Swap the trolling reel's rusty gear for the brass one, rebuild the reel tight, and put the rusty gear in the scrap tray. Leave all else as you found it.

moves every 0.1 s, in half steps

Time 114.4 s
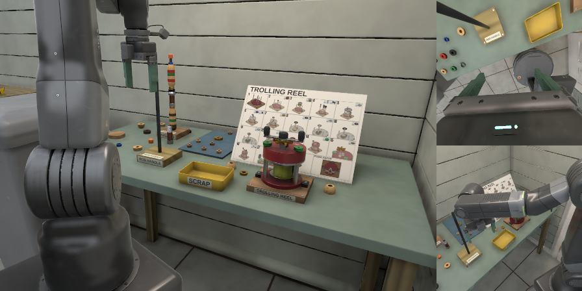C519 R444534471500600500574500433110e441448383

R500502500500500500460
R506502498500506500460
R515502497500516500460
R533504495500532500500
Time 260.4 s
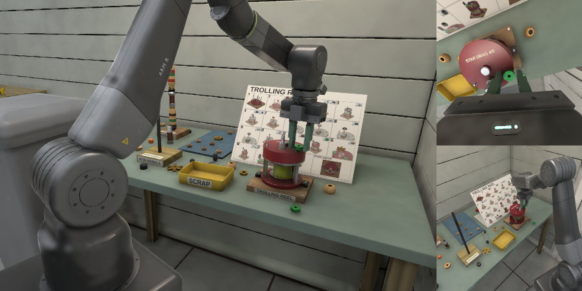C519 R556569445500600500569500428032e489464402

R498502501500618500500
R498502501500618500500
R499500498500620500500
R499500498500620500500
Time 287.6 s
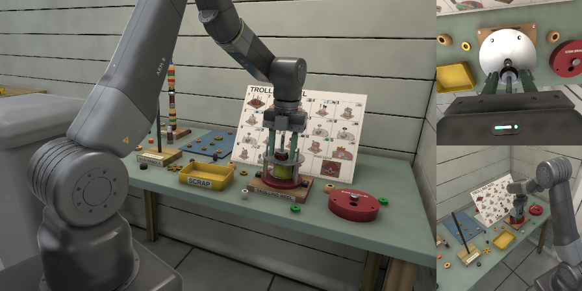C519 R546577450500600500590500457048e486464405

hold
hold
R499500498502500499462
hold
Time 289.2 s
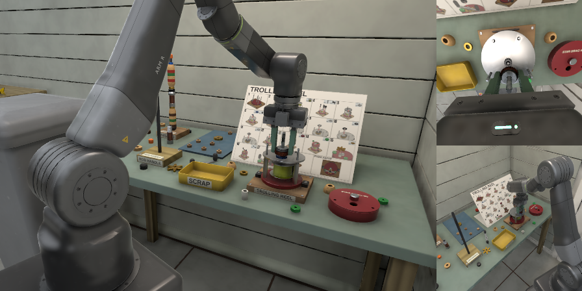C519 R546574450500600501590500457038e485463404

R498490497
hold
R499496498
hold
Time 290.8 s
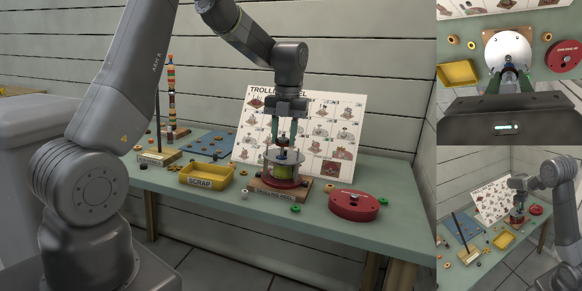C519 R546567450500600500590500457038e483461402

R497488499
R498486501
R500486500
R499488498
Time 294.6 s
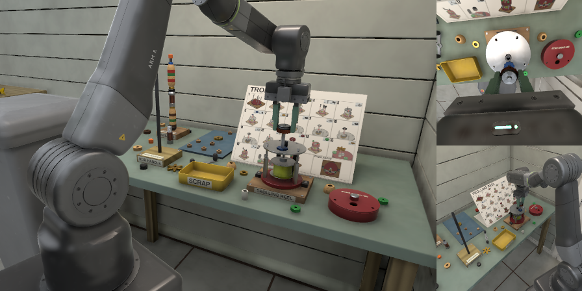C519 R546558450500600500590500457038e480459399

R496504501
R496504498
R498504497
R502502496
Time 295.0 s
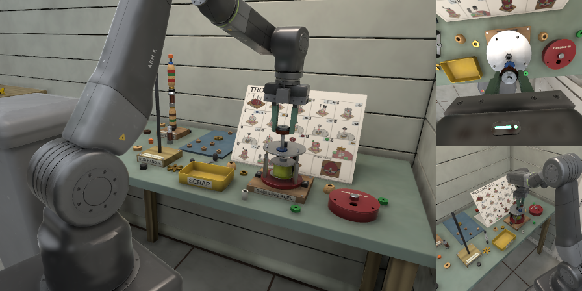C519 R546559450500600500590500457038e480459399

R505500497
hold
R503500501
R498500501
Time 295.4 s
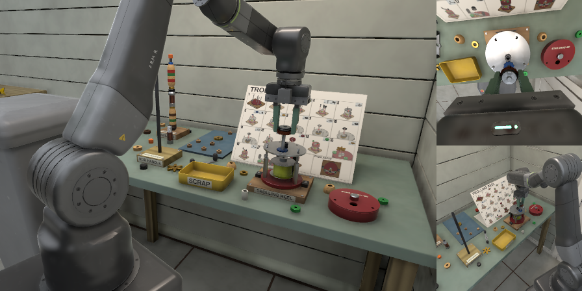C519 R547559450500600500590500457038e481459399

hold
R496500501
hold
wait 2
R499502498
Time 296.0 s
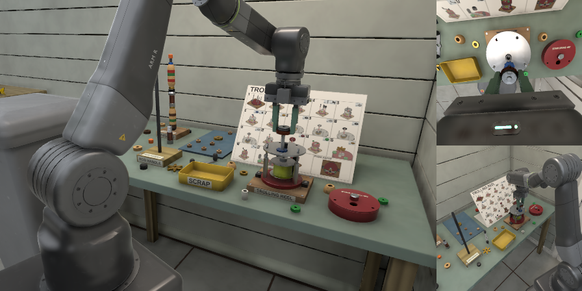C519 R546559450500600500590500457038e480459399

R499504498
R499506498
R500508500
R500508500
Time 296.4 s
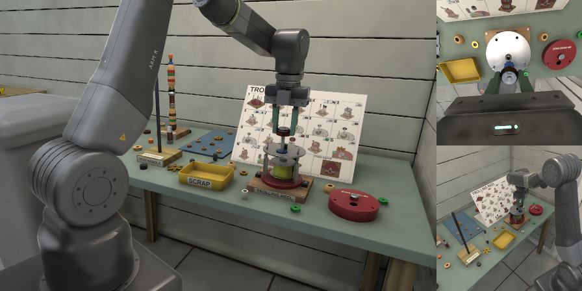C519 R546560450500600500590500457038e481459400

R499508498
R499508498
R499508498
hold
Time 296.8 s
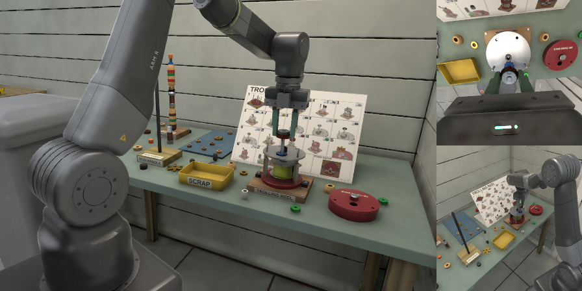C519 R546562450500600500590500457038e481460400

hold
hold
R499502498
R499506498
R499508498
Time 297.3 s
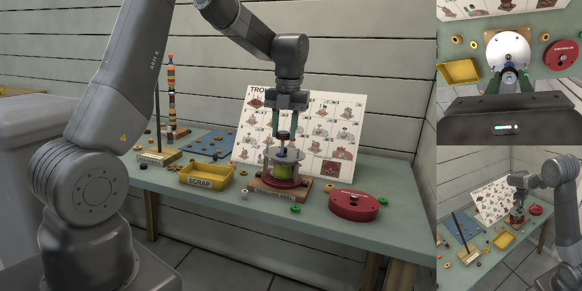C519 R546563450500600500590500457038e481460400

R500510500
R500510500
R499508498
hold
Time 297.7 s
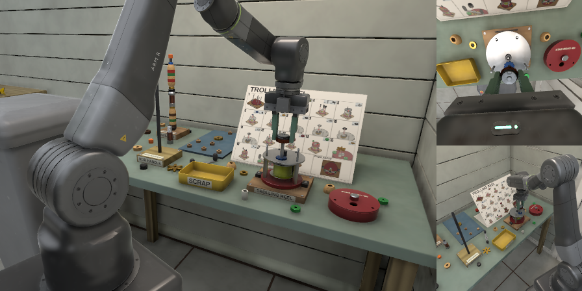C519 R546565450500600500590500457038e482460401

hold
hold
hold
R500498500500508500500
R500496500500518500500
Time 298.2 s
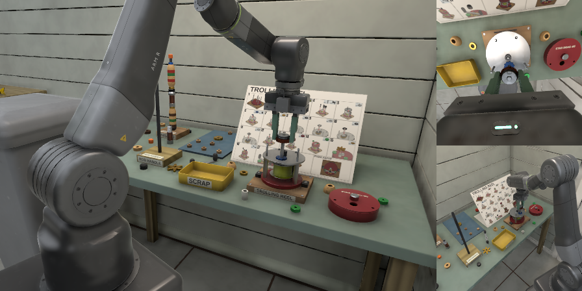C519 R546564450500600500588500453038e482460401

R499494498500526500500
R499492498500530500500
R499492498500532500500
R499492498500532500500
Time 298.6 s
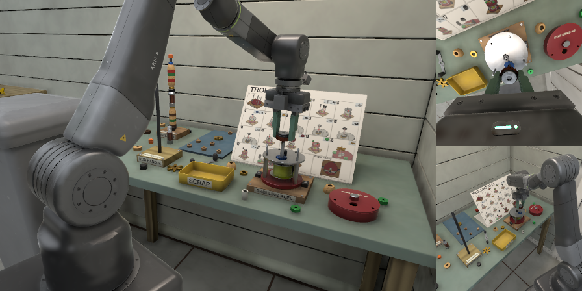C519 R546563450500600500575500434038e482460401

R499492498500530500500
R499494498500530500500
R499494498500528500500
R499496498500522500500
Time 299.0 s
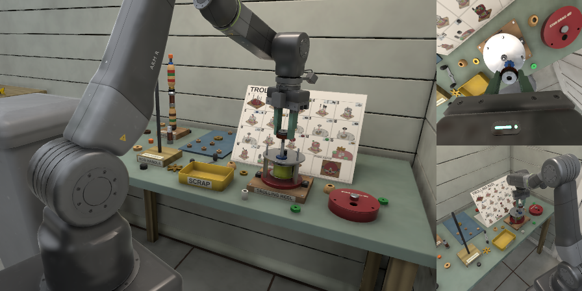C519 R546562450500600500561500421038e481460400

R497498499500512500500
hold
hold
hold
R499496498
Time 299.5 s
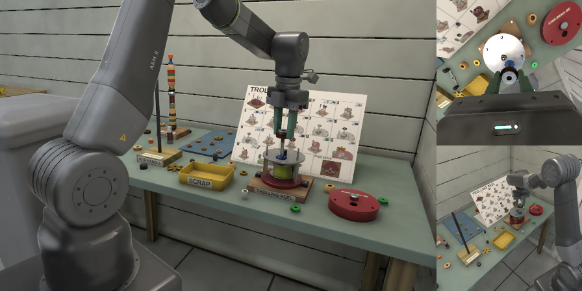C519 R546561450500600500557500418038e481460400

R499492498
R499490498
R500492500
R500492500
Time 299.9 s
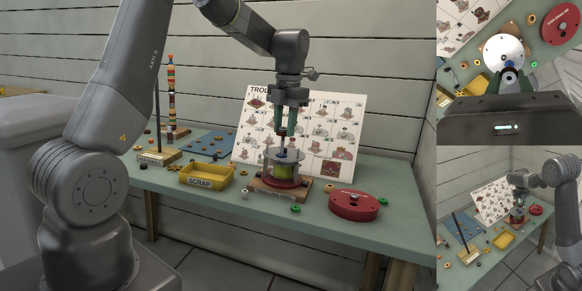C519 R546560450500600500557500418038e481459400

R499490498
R499490498
R499492498
hold
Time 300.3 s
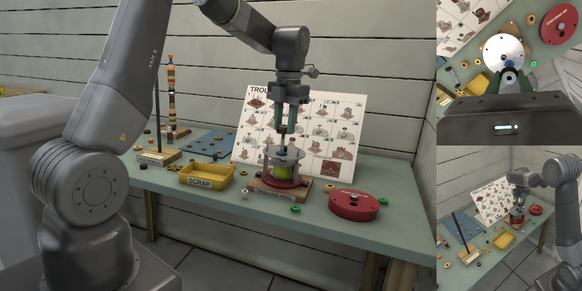C519 R546558450500600500557500418038e480459399

R499498498
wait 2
R500500500500488500500
R500504500500474500500
R499508498500456500500
